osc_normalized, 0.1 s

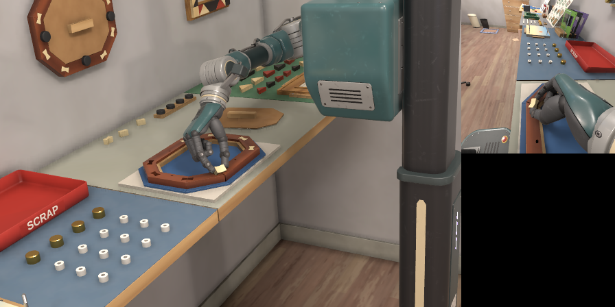R 327 115 44, -45 20 -87, 38 92 2, 10, tips 15 28 124, 16 62 125, 7 44 71, -10 41 63, -21 39 57. Base. Camera -379 1159 577, 50 -78 -38, -86 -50 -9

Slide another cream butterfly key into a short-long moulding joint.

[-0.003, -0.001, 0.017, 0.000, 0.000, 0.000, 1.00, 0.000, 0.000, 0.000, 0.000, 0.000, 0.000, 0.000, 0.000, 0.000, 0.000, 0.000, 0.000, -0.003, -0.006, -0.003, 0.000, 0.000, 0.000]
